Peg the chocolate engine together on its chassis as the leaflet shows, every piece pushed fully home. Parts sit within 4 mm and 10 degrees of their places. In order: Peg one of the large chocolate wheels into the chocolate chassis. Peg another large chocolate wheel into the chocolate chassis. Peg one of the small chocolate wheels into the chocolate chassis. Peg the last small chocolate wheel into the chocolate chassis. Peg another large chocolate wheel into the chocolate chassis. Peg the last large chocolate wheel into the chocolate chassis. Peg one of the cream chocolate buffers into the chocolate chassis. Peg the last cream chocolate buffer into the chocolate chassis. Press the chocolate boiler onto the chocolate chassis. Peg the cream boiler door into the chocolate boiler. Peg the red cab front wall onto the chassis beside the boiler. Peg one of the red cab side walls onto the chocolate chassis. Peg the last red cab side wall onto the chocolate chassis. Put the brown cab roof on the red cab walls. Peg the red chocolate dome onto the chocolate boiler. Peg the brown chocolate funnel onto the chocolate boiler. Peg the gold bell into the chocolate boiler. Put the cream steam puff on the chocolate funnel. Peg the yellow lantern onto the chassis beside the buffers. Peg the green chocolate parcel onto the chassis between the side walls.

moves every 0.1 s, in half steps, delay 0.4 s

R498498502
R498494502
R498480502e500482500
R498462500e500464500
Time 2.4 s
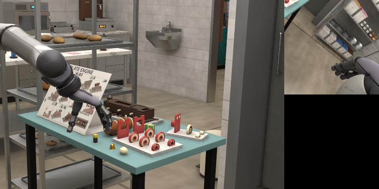C513 R463586527500600500593500538080t513490603i518589604m503590605r489590602e390530565

R498442500e500448498
R498434500e498442498
R498432502e498442498
R498440502e500444500
R498444502e500444500
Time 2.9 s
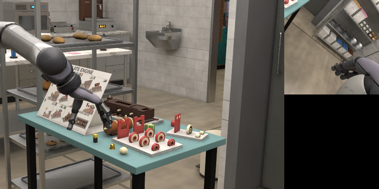C513 R463581527500600500593500538080t513490603i518589604m503590605r489590602e390526565

R498452502e502446500
R498468502e502458500
Re502476500
hold
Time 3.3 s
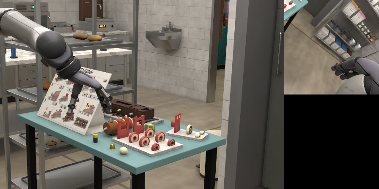C513 R463572527500600500593500538080t513490603i518589604m503590605r489590602e389517565

hold
hold
R476496493501476496500
R454496483504454491500e481480447
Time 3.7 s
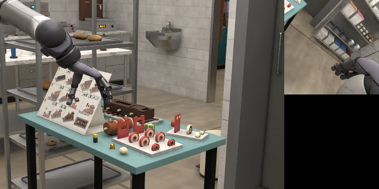C513 R463567527500600500593500538080t513490603i518589604m503590605r489590602e390512565

R440498476508434488500e487484435
R437498474510426488500e503496436
R442498477510422488500e513504436
R447498480512420489500e514508428
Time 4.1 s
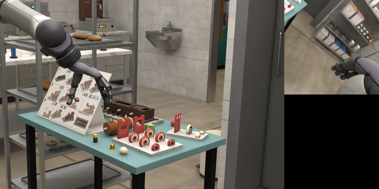C513 R462567526501600500590499543080t513490603i518589604m503590605r489590602e388510562

R449498480512420491500e512510420
R451498480515420493500e511514416
R450498478515420495500e512518418
R448498476516420497500e511522424
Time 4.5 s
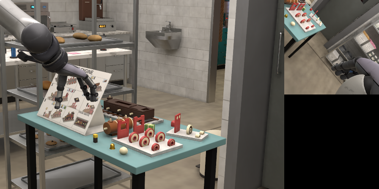C513 R453567522506600507566491575080t513490603i518589604m503590605r489590602e389510552

R442500475516422499500e505522423
R440500476514428499500
R453498481510448500500
hold
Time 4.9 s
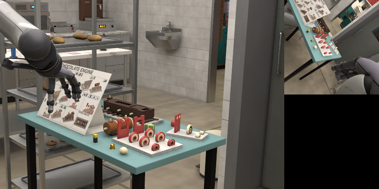C513 R445567519505598517526482595080t513490603i518589604m503590605r489590602e390512539

hold
hold
hold
hold
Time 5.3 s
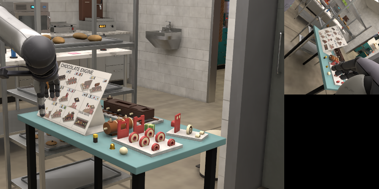C513 R436567515498597525491475596080t513490603i518589604m503590605r489590602e390514531

hold
hold
R497498505
hold
hold
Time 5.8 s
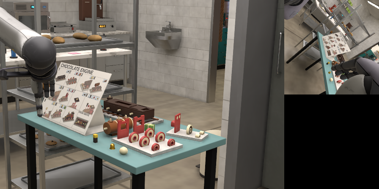C513 R436567515497597525488475596080t513490603i518589604m503590605r489590602e390515530

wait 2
Rm500499500
Ri498500500m500487500r500493501
Ri497500500m500460488r500468497
Ri496500500m501454471r501447475
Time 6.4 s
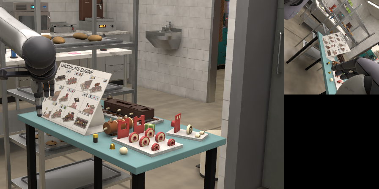C513 R435567515497597525488475596080t513490603i518589604m503590605r489590602e390514531

Ri497500500m502466461r502456458
Rm502485470r501478462
hold
Rm500499495r501499494
Rr501500495
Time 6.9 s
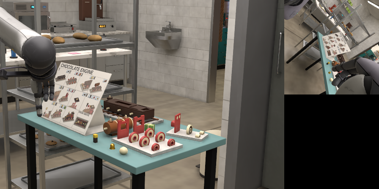C513 R435567515497597525488475596063t513490603i514589604m504541578r491538579e390514531

Rm500500499
R496504503499500504500
R493510506497502513500e501504496
R487520507492506522500e503504493
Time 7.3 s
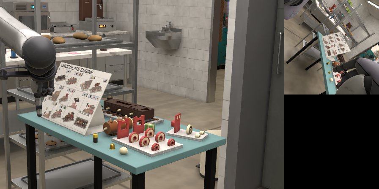C513 R435567515497597525488475596061t513489603i513589604m505537563r492533559e390514531

R481530508488508533500e502504491
R475538507484510542500e504506491
R467546509478512552500e506508491
R463554510469512559500e506508491
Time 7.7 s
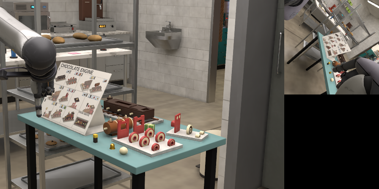C513 R435568516493597524490475596061t513489603i513589604m505537562r492533556e390515530

R457558511462512565500e506508489
R453560512453512569500e506508489
R451562510443512569500e505510487
R451562508434512567500e505512487
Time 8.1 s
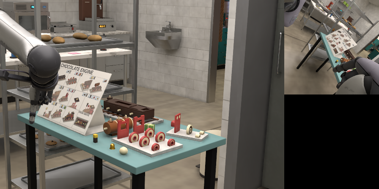C513 R430574516471594517501483599061t513489603i513589604m505537562r492533556e390516529

R453562508425510560500e505512487
R458562507416506550500e507512484
R464560505408504539500e507512484
R474560503403500524500e507512484
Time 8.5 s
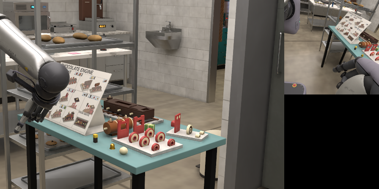C513 R420585517434575494509516598061t513489603i513589604m505537562r492533556e391517527

R487560505401498506500e505512485
R501560506403496487500e505512483
R517558511410496470500e503512483
R530556518418494451500e503512483
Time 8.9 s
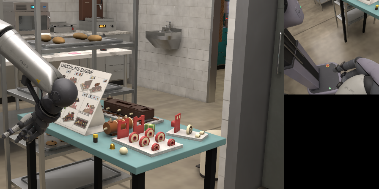C513 R414593517418549470502556583061t513489603i513589604m505537562r492533556e393519525

R545554530432494437500e503512483
R558550543445494423500e501510484
R567544560462496414500e501510484
R573536575479496408500e499510484
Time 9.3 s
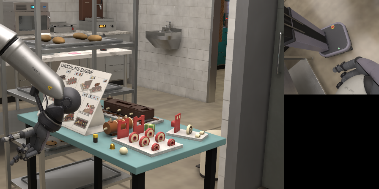C513 R414602517421530447505590543061t513489603i513589604m505537562r492533556e394521522

R575526589495496407500e499510484
R574514601510496408500e498510482
R568504613523498414500e499510484
R560494620533496422500e499510484
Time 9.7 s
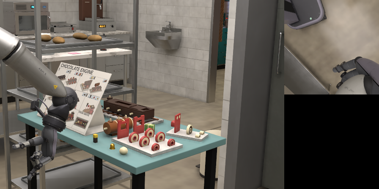C513 R424611523437541434542590516061t513489603i513589604m505537562r492533556e394523520

R548484623541496430500e497508486
R537478619545494440500e497508486
R525472613545494450500e497508486
R517470603544492458500
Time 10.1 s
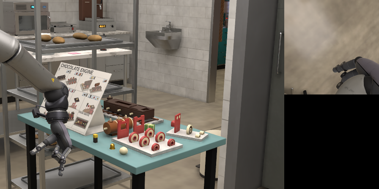C513 R437614539466568435579558520061t513489603i513589604m505537562r492533556e394524518

R509470592540492467500
R504472577536494474500
R500478559527494480500
R499484543520496488500
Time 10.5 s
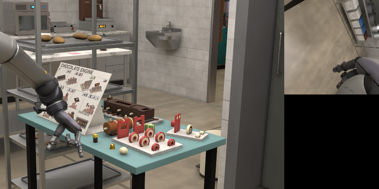C513 R444612558494588452592524532061t513489603i513589604m505537562r492533556e394525517

R497490527
R497494515505498497500
hold
R498498502
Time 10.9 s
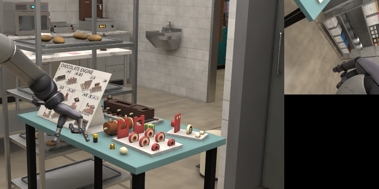C513 R446608571510595471592503538061t513489603i513589604m505537562r492533556e394526515

hold
hold
hold
hold
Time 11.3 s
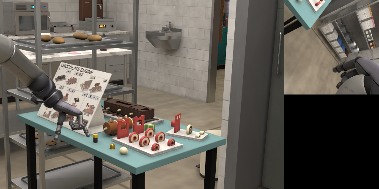C513 R446607573511596473592500539061t513489603i513589604m505537562r492533556e394526515

B505501503
B514503508
B525506514
B534509519
B543511524
B551513529
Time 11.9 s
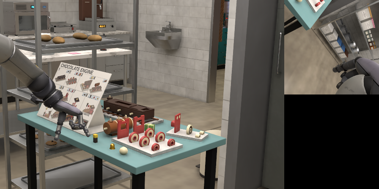C513 R446607574512596473592500540061t513489603i513589604m505537562r492533556e397526517

B557515532
B561516535
B563517536
B564517537
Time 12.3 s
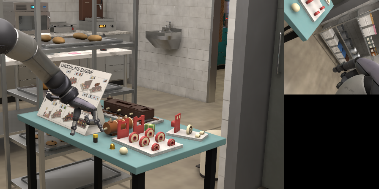C513 R463607595513596474589500546061t513489603i513589604m505537562r492533556e416526534

B563516536
B560515534
B556515531
B549513528
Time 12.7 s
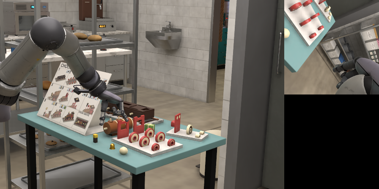C513 R481607624516596475584500555061t513489603i513589604m505537562r492533556e443526562

B541510524
B532508519
B523506513
B512503507
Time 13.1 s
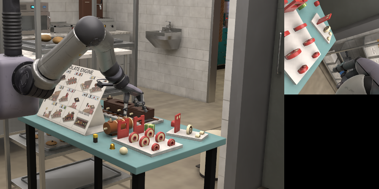C513 R498607656518596477578501563061t513489603i513589604m505537562r492533556e465526589

hold
hold
hold
hold
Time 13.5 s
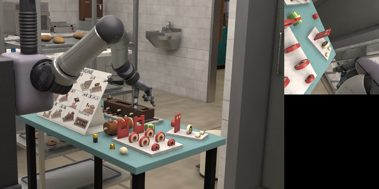C513 R504607673519596478575501567061t513489603i513589604m505537562r492533556e473526601

hold
hold
hold
hold
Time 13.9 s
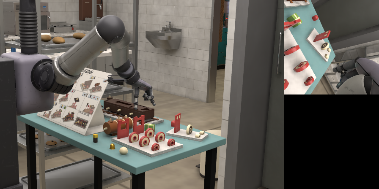C513 R504607672519596478574500567061t513489603i513589604m505537562r492533556e473526601

R496542501t500508501i500492501
R496586501t500512501i500489501
R496616499500502500500t500508501i500492501
R496618499t500505500i500495500
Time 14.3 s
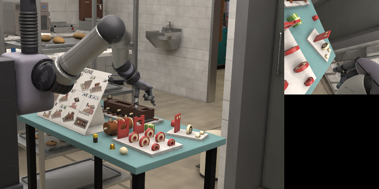C513 R504607672519596478574500567061t513489603i513589604m505537562r492533556e473526601

R494600499t500503500i500495500
R494576499t500513500i500486500m500500498r500501498
R494546499t500504500i500496500m499500500r499500500
R496522501t500499500i500503500m500500501
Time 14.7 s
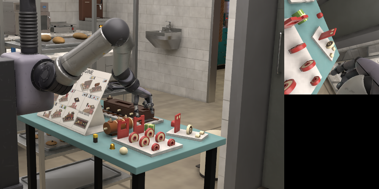C513 R504620672519596478575501566045t513500605i513579605m505537562r492533556e480532608

Rm500500501r500500501
hold
hold
hold
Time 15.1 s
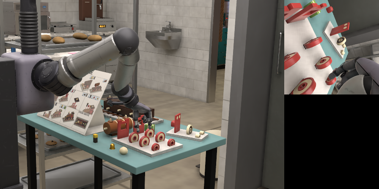C513 R503632672519596478575500566033t513507605i513570605m505537562r492534555e485538612

R498518500500498500500
R498538500
R498552502
R500554502500498500500i500499500
R498544502t500504500i500495500m500500499r500500499
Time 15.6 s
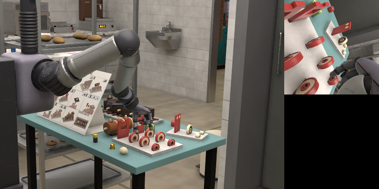C513 R503632672519596478575500566040t513503605i513575605m505537562r492534556e485538612

R498532500t500502500i500499500m501500500r499500500
R498518500t500504500i500496500m500500499r500500499
Rt500499500i500502500m500500501r500500501
Rt500499500
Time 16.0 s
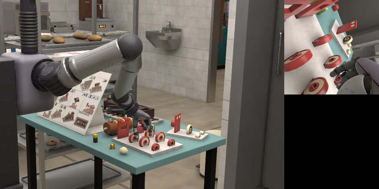C513 R503640672519596478574500567040t513503605i513575605m505537562r492534556e489544615

Rt500503500i500496500
Ri500495500
Rt500504500
Rt500504500i500495500
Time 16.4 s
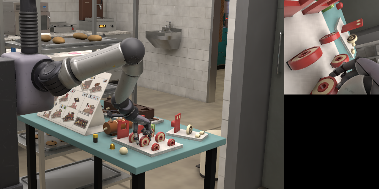C513 R503643672519596478574500567036t513506605i513572605m505537562r492534555e490546616

Rt500504500
Rt500499500i500499500
Rt500504500i500496500m500500499r500500499
Rt500509499i500491499m500500497r500500497
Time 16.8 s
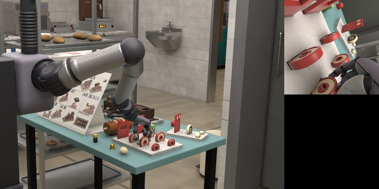C513 R503644672519596478574500567030t513509605i513568605m505537563r492534556e490546616

Rt501512499i501489499
Rm500500497
Rt500513498i501487498m500500497r500500498
Rr500500498
Rm500500497r500500498
Rr500500498
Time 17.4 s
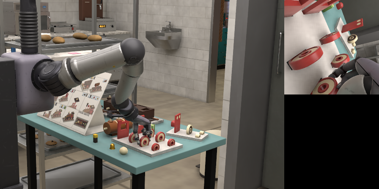C513 R503644672519596478574500567028t513510605i513567605m505537560r492534553e490546616

hold
R498496500t501512499m500500498r500500498
R498488500
R498476500
R498456502m500501498r500501498
R498434509
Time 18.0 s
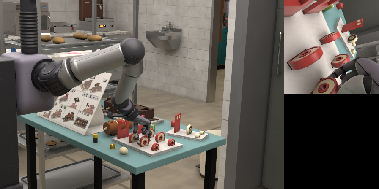C513 R503644672519596478574500567028t513511604i512566605m505537555r492534550e490546616

R500404529
R501382553500498500500
R501384592500484500500r500501499
R502402626500466498500
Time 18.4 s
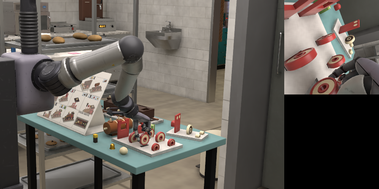C513 R503638672519596478574500567029t513510604i512566605m505538553r492535548e487542614

R503434655500444498500e486472579
R504462667500430500500
R502482669502420500500
R499492664502416500500
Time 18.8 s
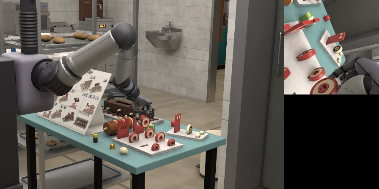C513 R504621684521596480569500572029t513510604i512566605m505538553r492536547e481530618

R491496653502416500500e499524596
R485496646504418497500e516548576
R474496642504418497500e538586555
R461498639504416499500
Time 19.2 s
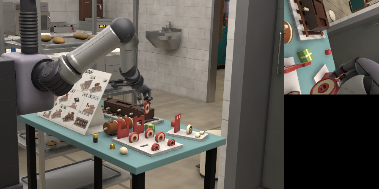C513 R505616711527596489535501594029t513510604i512566605m505538553r492536546e480530633

R440502633504412499500
R416506626504412501500
R406532609504414501500
R408568590504420501500
